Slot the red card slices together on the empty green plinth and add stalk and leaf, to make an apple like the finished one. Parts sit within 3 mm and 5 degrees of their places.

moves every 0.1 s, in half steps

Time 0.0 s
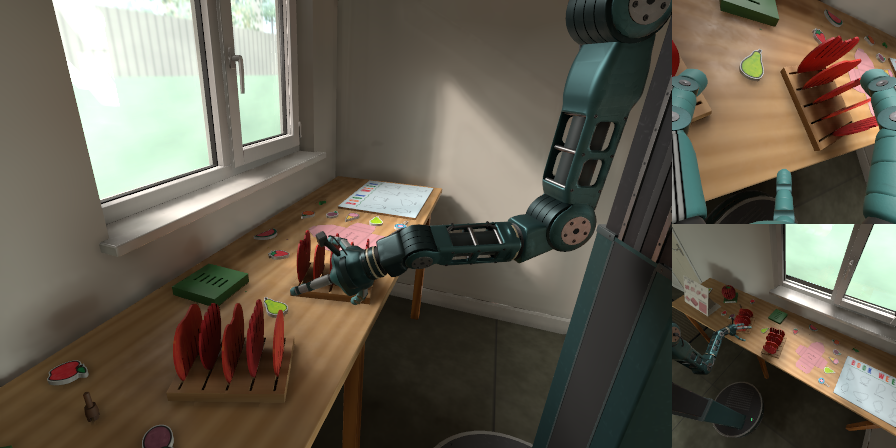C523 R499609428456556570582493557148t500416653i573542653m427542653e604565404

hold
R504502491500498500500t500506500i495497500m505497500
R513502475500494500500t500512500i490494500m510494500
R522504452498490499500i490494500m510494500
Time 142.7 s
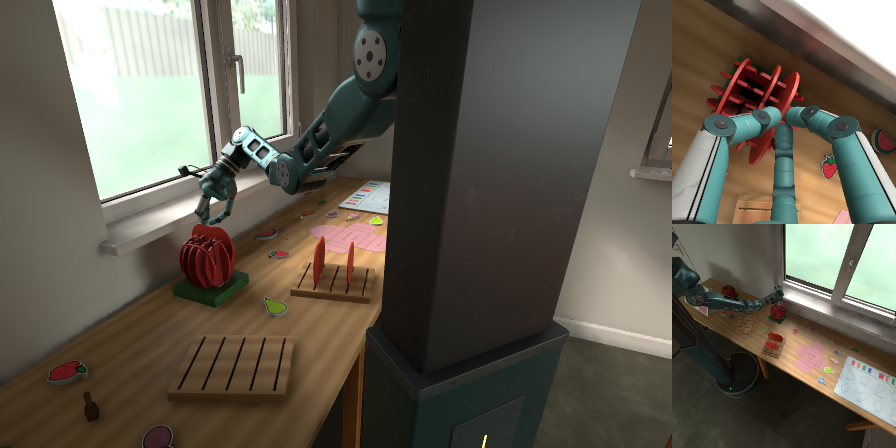C523 R414598488461590517541501591005t500488652i509505653m491505653e483552441

R491506498t500504500i495497500m504497500
R500516500t500504500
R502528500t500504501
R504536499t500503500i497499499
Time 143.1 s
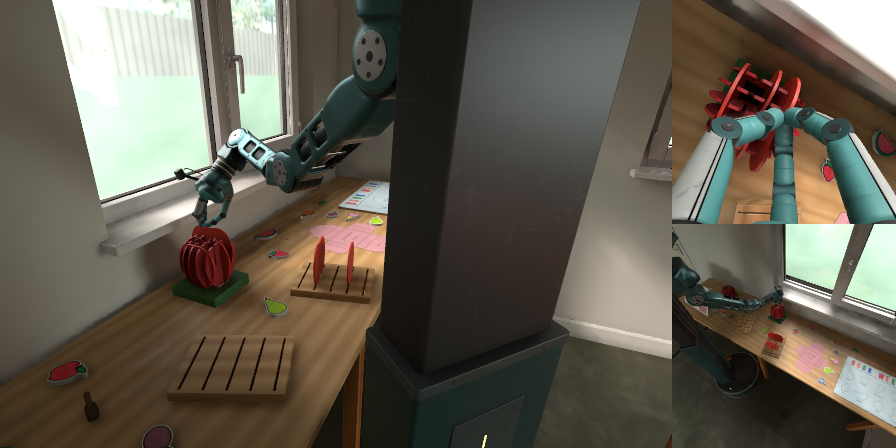C523 R413601487461591517541500591000t500491653i507504654m494504653e483551441

R502538500t500504498i492496496m506496497
R500534500t500505497i492495496m507496497
R500526500
R500514500
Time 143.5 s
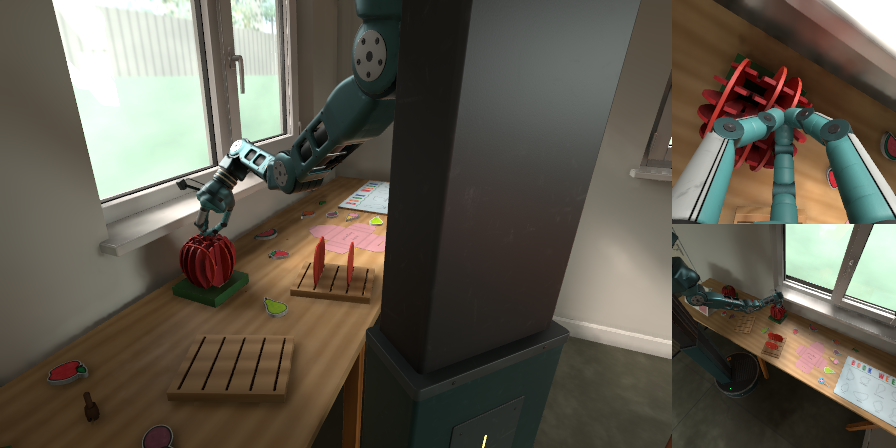C523 R413607487461590517541500591000t500492653i507504654m495503653e483552441

R502508500
Ri493496496m505497497
Rt500504498
R500504500
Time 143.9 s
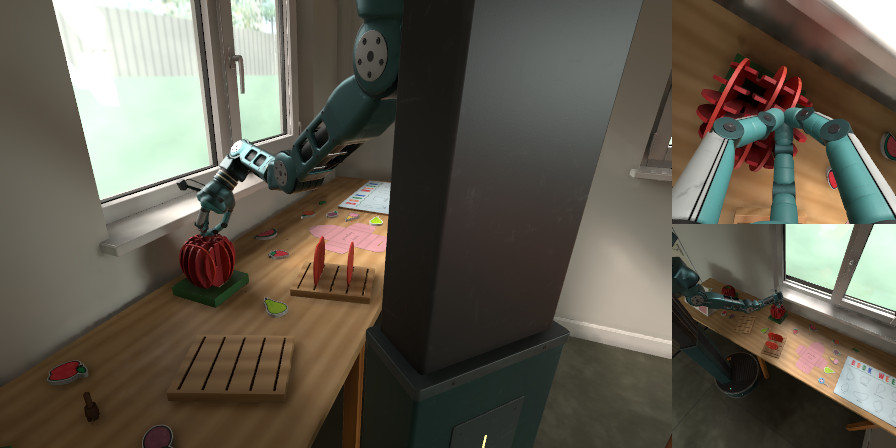C523 R414607487461590517541500591000t500491653i507504654m495503653e483552441

R502486500t500500498i498499497m500500498
R508466500500502500500t500492499i507504498m492505499
R535450502502512500500t500487499i512507499m487507499
R572450500502520500500t500488500i512507500m488507500
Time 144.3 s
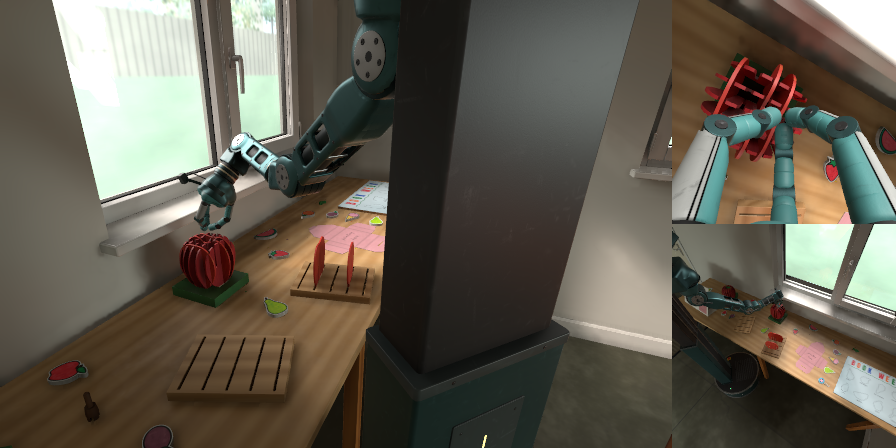C523 R416601488462591519544500590010t500485652i511506652m489506652e485555440

R596454498502526500500
R608460498503530497500
R612468495503534497500i501501500
R611474491502536500500
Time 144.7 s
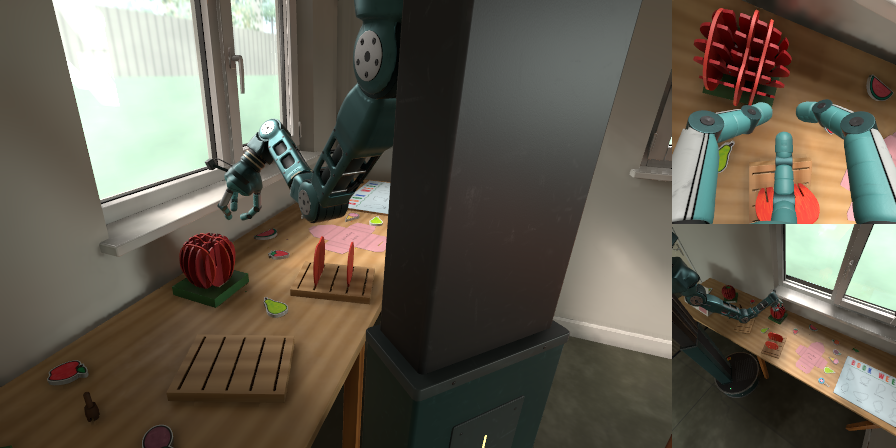C523 R438593488467590528561497579027t500478652i519511653m481511652e498567433

R612476486502536500500
R613478484504538499500t500501500i499499500m501500500
R615484484504540499500
R615494484502542500500
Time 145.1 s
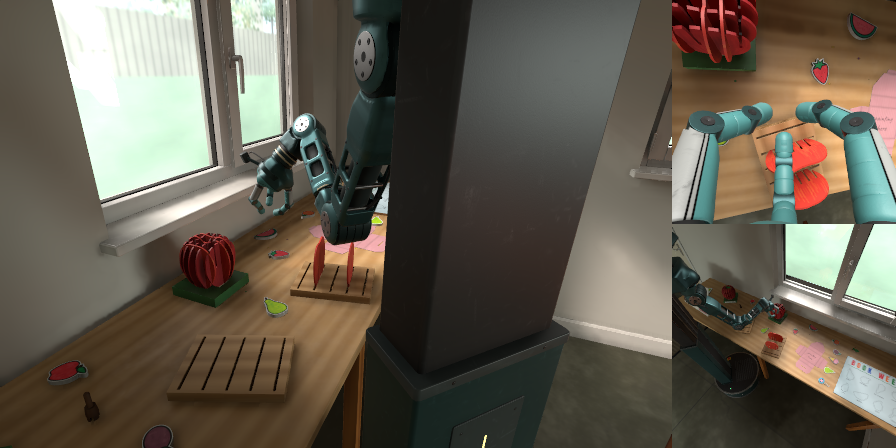C523 R462588485476589538580496560026t500479652i519511652m481511652e509575424

R612506486502544500500
R611518491502546500500
R608530496504548501500
R604540498505548503500
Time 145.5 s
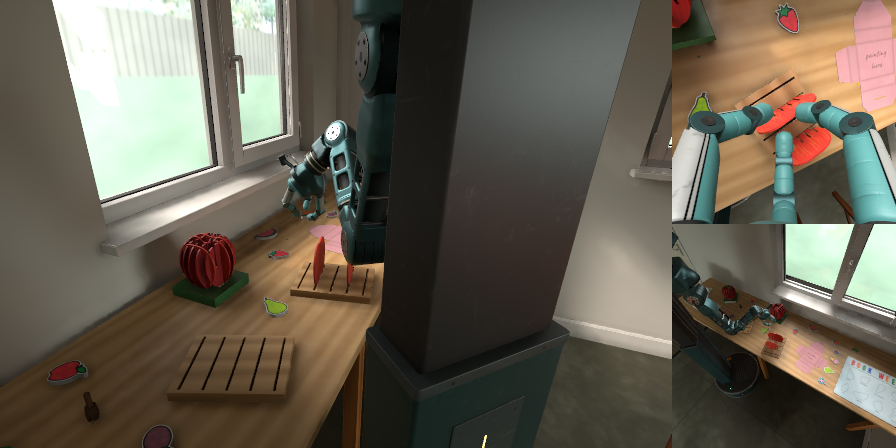C523 R485592483489588545595496531026t500479652i518511652m482511652e519580412

R601552503505548503500
R596558507505546503500
R588562508505542503500
R578558507505538503500
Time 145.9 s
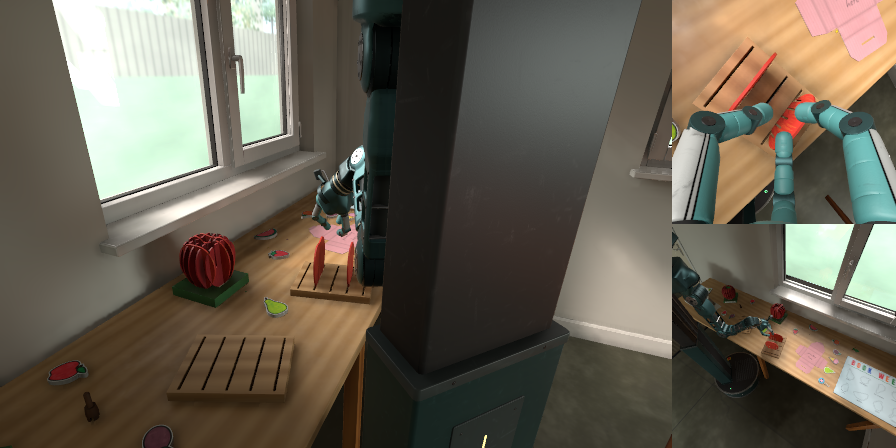C523 R506603485502587550600499498026t500479652i518511652m482511652e523583398

R559546505504530501500
R538532504504520499500
R519518502502510500500
hold
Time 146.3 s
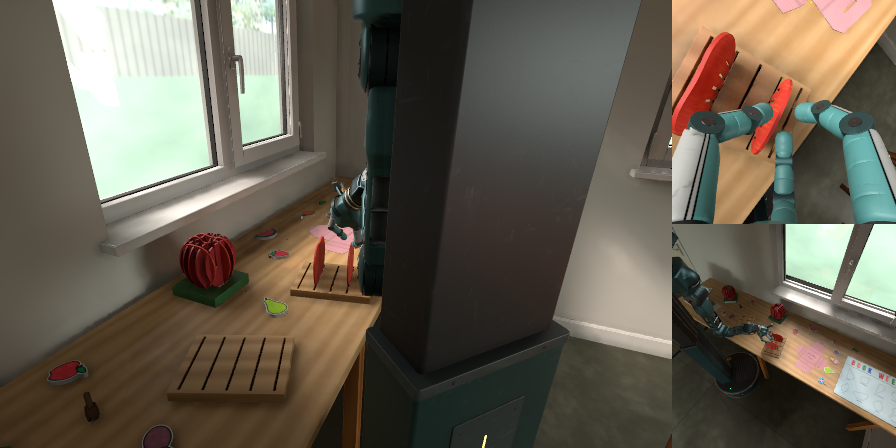C523 R515610486509586551598500482026t500479652i518511652m482511652e524584392

R500500500
hold
R500502500
R500518500
R500534500
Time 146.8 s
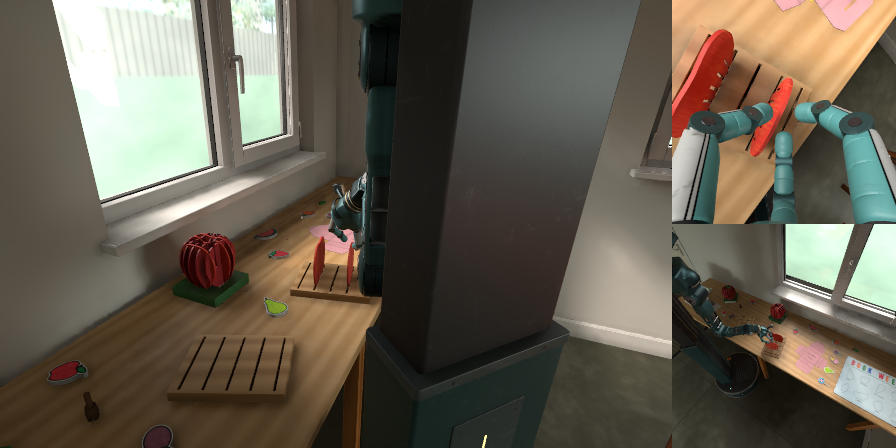C523 R515613486509586551598500482026t500479652i518511652m482511652e524584391

R500540500500500502500
R502536500
R502524500
hold
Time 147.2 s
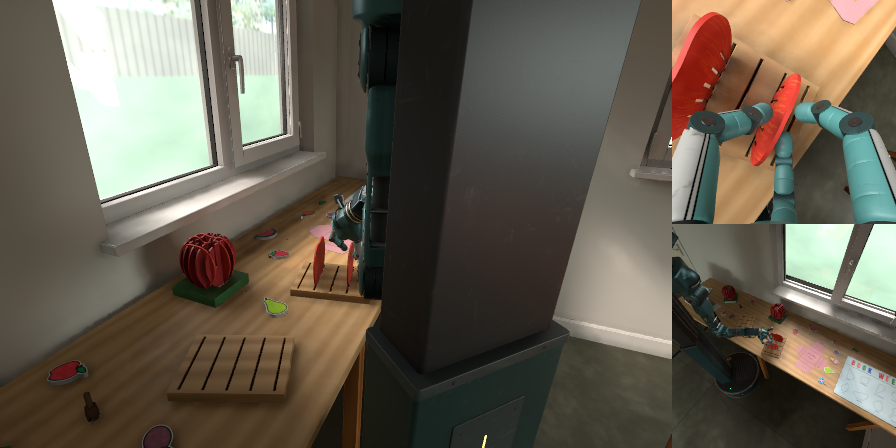C523 R515619486508586551598501482026t500479652i518511652m482511652e524584389

hold
Rt500502500i498499500m502499500
Rt500504500i496498500m504498500
Ri496497500
Rt500504500i496497500m504498500
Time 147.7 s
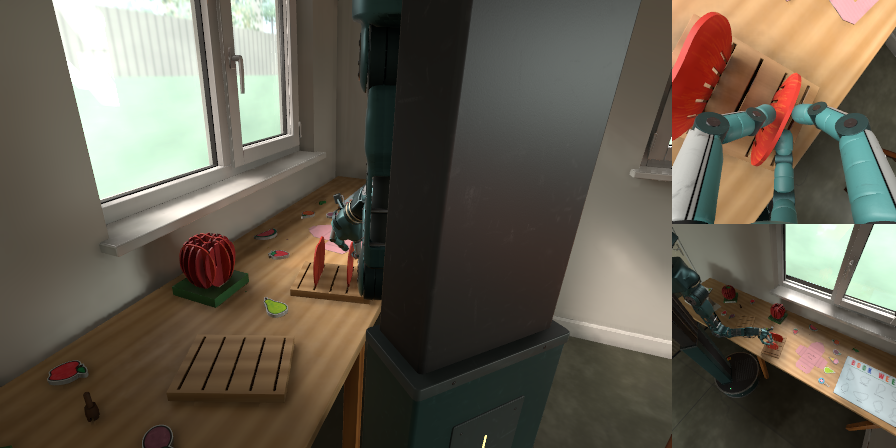C523 R515619486508586551598501482018t500483652i515509653m485509652e524584389

Rt500504500i495497500m504498500
Rt500504500i495497500m504498500
Rt500504500i495497500m504498500
Rt500504500i495497499m504498500
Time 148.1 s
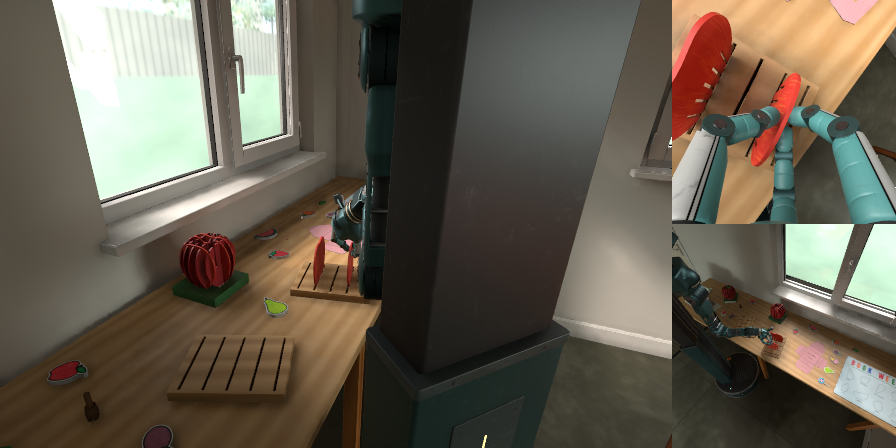C523 R515619486508586551598501482008t500487652i510506653m489506652e524584389

Rt500504500i495497499m504498500
Rt500499500i499500499m504497500
Rm505497500
Rm505497499
Rt500506498i494497497m506497496
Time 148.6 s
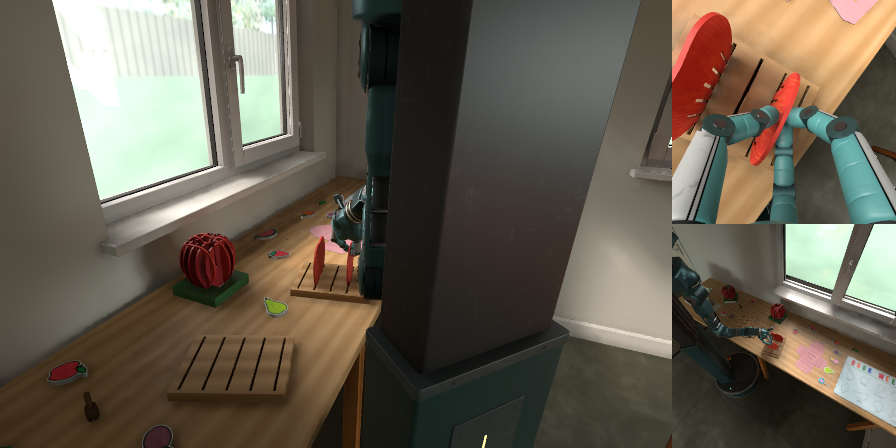C523 R515619486508586551598501482005t500485653i509505652m493504653e524584389

Rt500515493i483490490m516491488
Rt500523487i474485480m525486479
Rt500524485i473484477m528484476
Ri474485478
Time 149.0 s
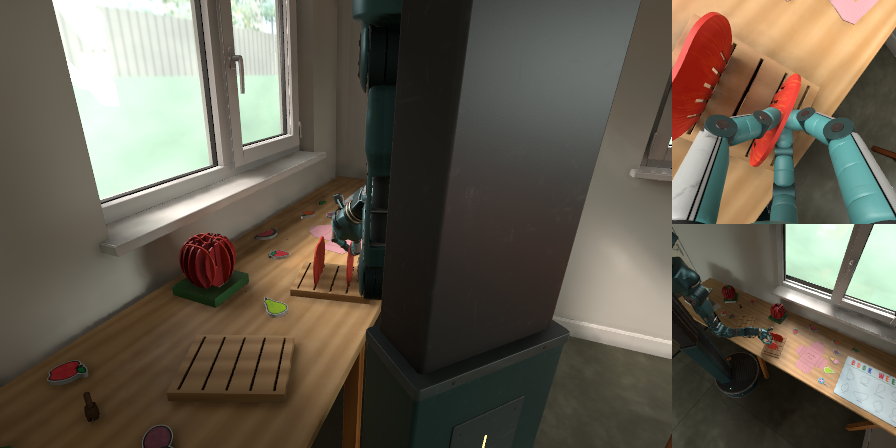C523 R515619486508586551598501482000t500489652i506503651m495503651e524584389

hold
hold
R500480500
R500456500
R500432500
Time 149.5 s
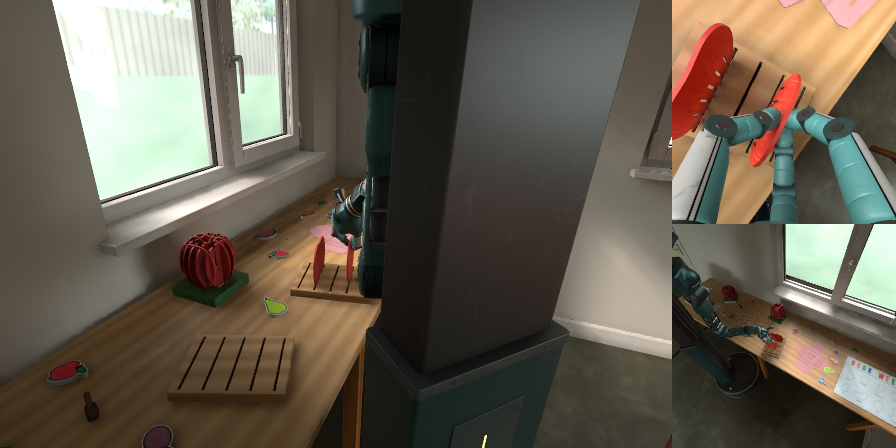C523 R515613486508586551598501482000t500489652i506503651m495503651e524584390

R500420500
R500412500
R500408500
R500408500
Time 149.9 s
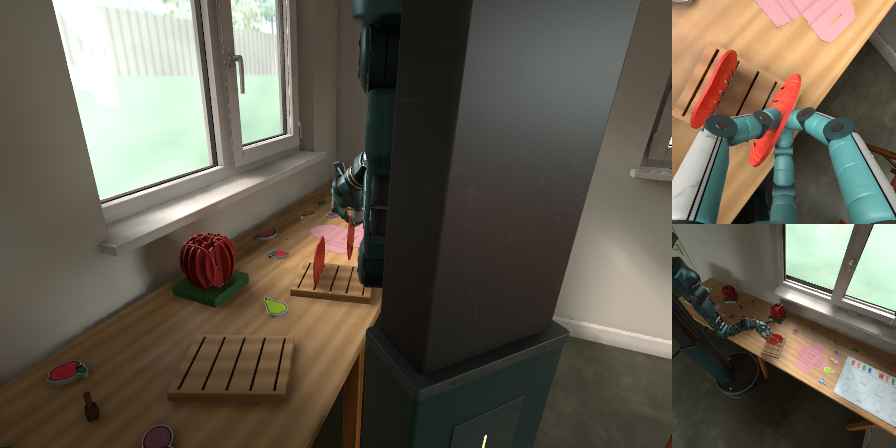C523 R515594486508586551598501482000t500489652i506503651m495503651e524583398

R497410503500498500500
R485414508501492498500
R467420516503484497500
R441438528507470494500
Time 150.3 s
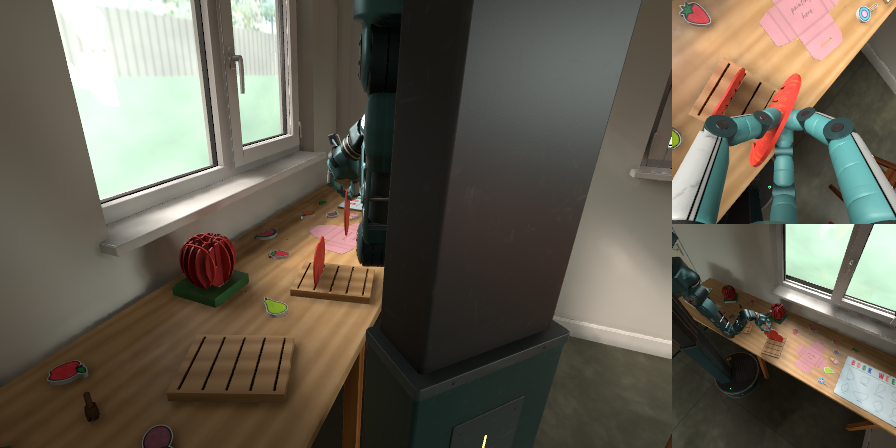C523 R511577488505584553600500490000t500489652i506503651m495503651e524580412

R419454539509458494500
R405466541511452493500
R397472536509452494500
R394480531507452496500
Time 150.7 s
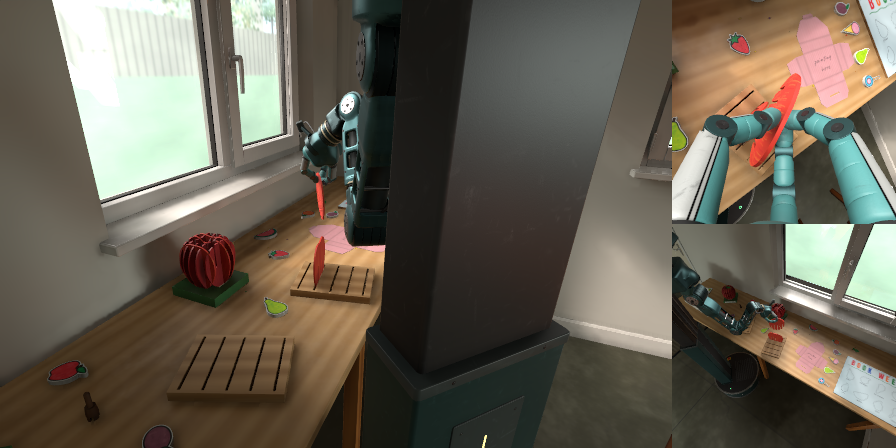C523 R490570496491581558597494524000t500489652i506503651m495503651e519575425

R393484525505454497500
R393492519503456497500
R393498515501456498500
R392504511500456498500
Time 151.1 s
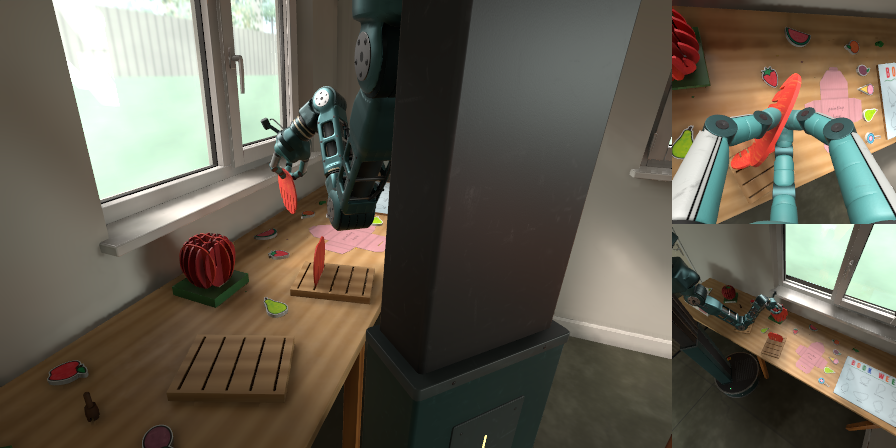C523 R467569499474580554584491553000t500489652i506503651m495503651e511570433

R390508505498456499500
R391514501494458499500
R392518496492460500500
R393522490492462500500
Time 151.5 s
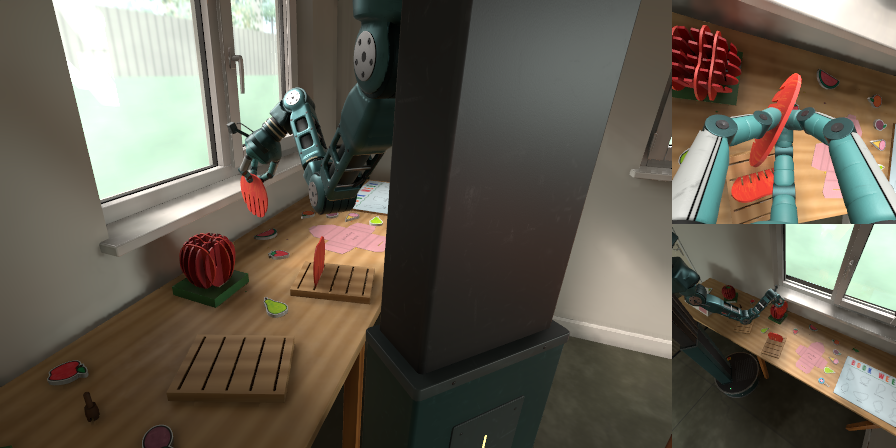C523 R444572498461583540565493576000t500489652i506503651m495503651e501563439

R394524486492462500500
R403524481489466498500
R413522481489470498500
R435518484492478500500
